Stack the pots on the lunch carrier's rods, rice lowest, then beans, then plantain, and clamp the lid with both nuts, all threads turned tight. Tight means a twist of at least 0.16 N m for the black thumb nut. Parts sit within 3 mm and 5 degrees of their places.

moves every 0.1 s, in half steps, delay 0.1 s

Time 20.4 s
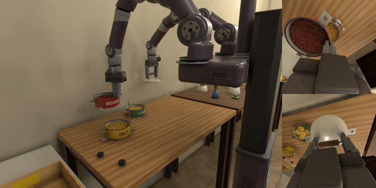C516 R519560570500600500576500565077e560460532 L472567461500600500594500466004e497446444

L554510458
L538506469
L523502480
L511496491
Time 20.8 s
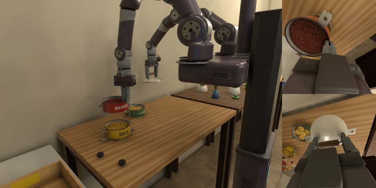C516 R519560570500600500576500565077e560460532 L480569454501600500594499466004e499445442

hold
L502496499502500503500
hold
hold
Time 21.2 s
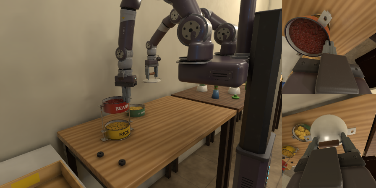C516 R519560570500600500576500565077e560460532 L481569454500600500594500466004e499445442

hold
L502494499
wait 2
L502496499502500503500
L502500499
L502504499501500506500
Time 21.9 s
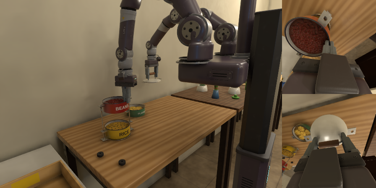C516 R519560570500600500576500565077e560460532 L481570454500600500594500466004e499445442

L500506500
L502506499
L502504499
L501504497
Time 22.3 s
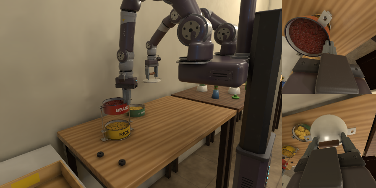C516 R519560570500600500576500565077e560460532 L481572454498600500594502466004e498447443

L501506497
L502506499
L502506499
L502506499
